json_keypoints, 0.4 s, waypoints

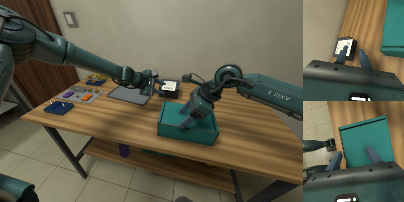R 466 -18 94, 1 47 -88, 100 -1 1, 72. L 637 87 116, 61 -61 -50, -66 -3 -75, 36. Base. Camera 115 19 410, 79 19 -58, 23 -97 0
{"right": {"points": [464.2, -75.0, 199.5, 419.8, -17.5, 93.5, 512.1, -18.7, 94.4]}, "left": {"points": [564.6, 160.3, 177.0, 619.0, 85.9, 95.2, 656.0, 87.5, 137.7]}, "base": [0.0, 0.0, 0.000]}

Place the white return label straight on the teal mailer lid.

{"right": {"points": [468.3, -82.4, 242.7, 426.9, -22.5, 136.7, 519.2, -27.7, 138.0]}, "left": {"points": [583.7, 151.6, 161.9, 634.9, 76.7, 78.5, 671.7, 75.5, 121.3]}, "base": [0.2, 0.1, 0.000]}
